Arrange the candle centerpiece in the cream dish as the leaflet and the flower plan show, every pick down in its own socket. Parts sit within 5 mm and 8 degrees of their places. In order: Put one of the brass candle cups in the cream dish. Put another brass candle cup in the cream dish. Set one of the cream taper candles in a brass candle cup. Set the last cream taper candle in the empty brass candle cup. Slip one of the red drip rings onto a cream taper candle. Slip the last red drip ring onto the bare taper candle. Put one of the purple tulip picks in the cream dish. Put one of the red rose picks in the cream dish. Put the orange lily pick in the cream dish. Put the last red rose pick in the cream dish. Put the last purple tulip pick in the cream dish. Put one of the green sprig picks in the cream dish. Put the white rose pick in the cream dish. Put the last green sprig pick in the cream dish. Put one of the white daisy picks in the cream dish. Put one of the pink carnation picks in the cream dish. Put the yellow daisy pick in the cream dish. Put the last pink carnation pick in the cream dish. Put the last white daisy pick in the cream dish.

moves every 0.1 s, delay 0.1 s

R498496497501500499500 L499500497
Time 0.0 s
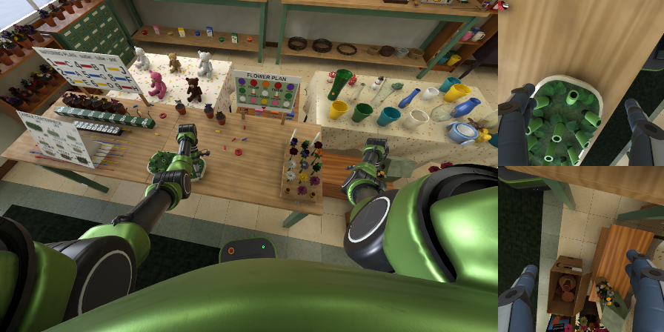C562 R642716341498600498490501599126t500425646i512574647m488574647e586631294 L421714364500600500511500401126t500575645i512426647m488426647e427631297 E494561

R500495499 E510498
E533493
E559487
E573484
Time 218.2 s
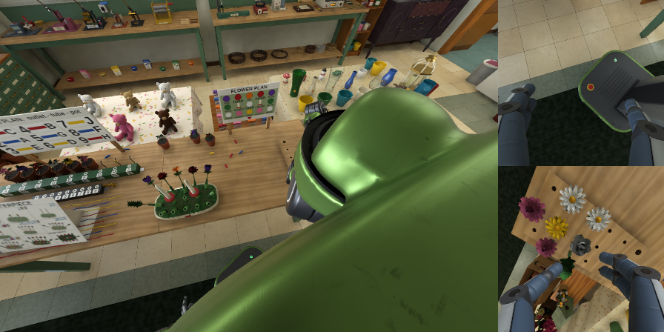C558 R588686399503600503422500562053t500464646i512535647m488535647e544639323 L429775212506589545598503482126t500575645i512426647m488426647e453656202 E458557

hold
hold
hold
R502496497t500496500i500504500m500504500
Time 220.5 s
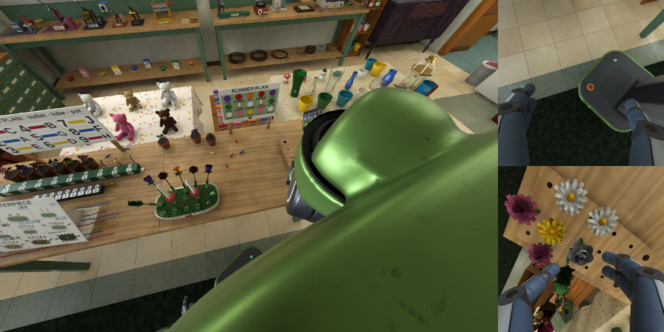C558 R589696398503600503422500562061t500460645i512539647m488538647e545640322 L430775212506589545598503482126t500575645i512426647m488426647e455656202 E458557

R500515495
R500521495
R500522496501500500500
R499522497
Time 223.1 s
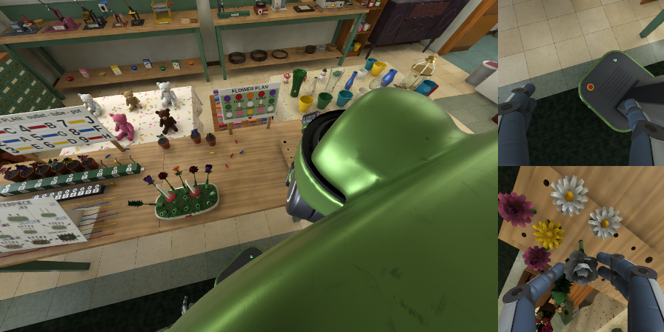C558 R589698398503600506422499563045t500469645i512531647m488532646e545641321 L430775212506589545598503482126t500575645i512426647m488426647e455656202 E458557

R461473504516503505500
R451480502519504506500
R444487498519505508500
R439493493519506510500
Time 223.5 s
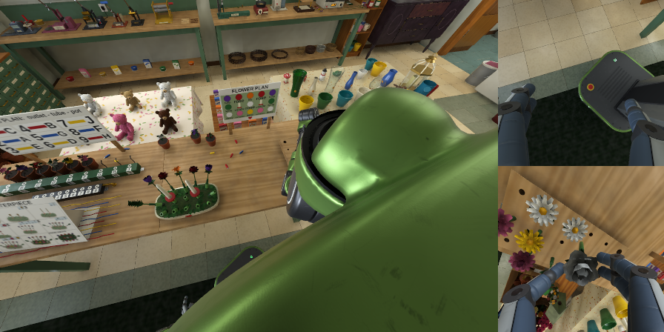C558 R575689400499597524425483564045t500469645i512531647m488532646e540645314 L430775212506589545598503482126t500575645i512426647m488426647e455656202 E458557

R437498487518508512500
R435501482516509512500
R435502479514509513500
R435501477513510514500
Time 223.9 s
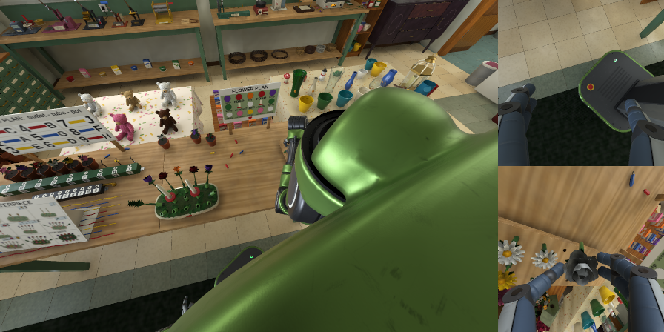C558 R554688397490589544435461565045t500469645i512531647m488532646e533652300 L430775212506589545598503482126t500575645i512426647m488426647e456656202 E458557

R436500475511510515500
R436499474509511515500
R436497474508511515500
R436494473506511516500
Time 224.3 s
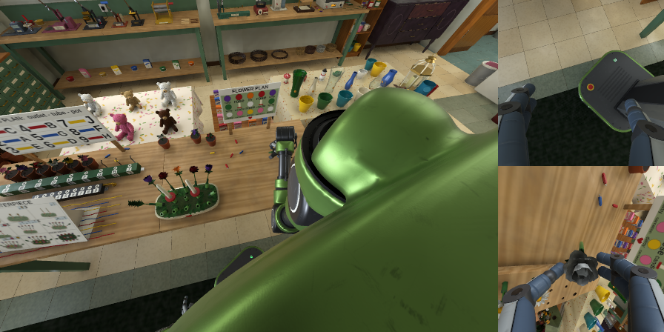C558 R531688390483581557451443566045t500469645i512531647m488532646e528656285 L430775212506589545598503482126t500575645i512426647m488426647e456656202 E458557

R437491473505511516500
R438489472503511516500
R438487472502511516500
R439485471500512516500
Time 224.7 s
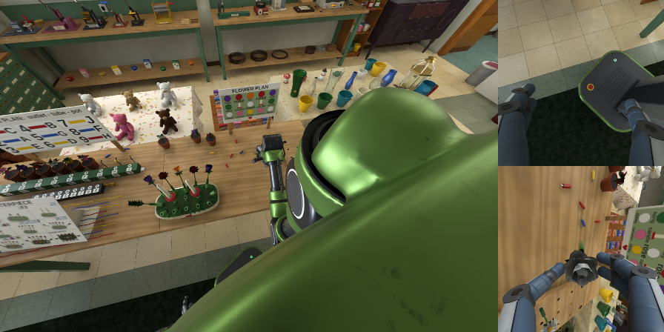C558 R510684382478574564471432568045t500469645i512531647m488532646e527656274 L430775212506589545598503482126t500575645i512426647m488426647e456656202 E458557

R439483471499512516500
R440480471497512516500
R440478471496511516500
R441476472495511516500
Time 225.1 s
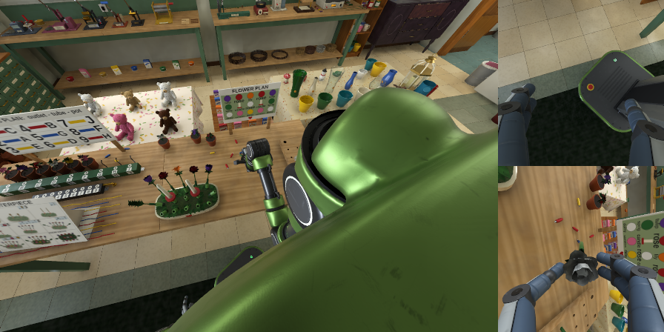C558 R489678373475570567494430571045t500469645i512531647m488532646e529656268 L430775212506589545598503482126t500575645i512426647m488426647e456656203 E458557

R442475471494511515500
R442474471493511515500
R442473471492511514500
R442474471490511513500
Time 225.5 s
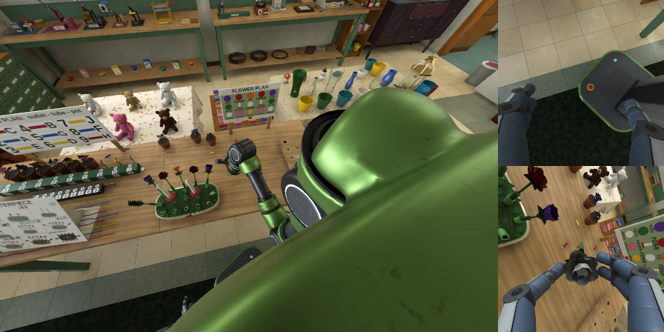C558 R469669363472570565516436575045t500469645i512531647m488532646e529656270 L430775212506589545598503482126t500575645i512426647m488426647e456656203 E458557

R441474470489510512500
R441475470488510511500
R440476470487509509500
R440479470485509508500
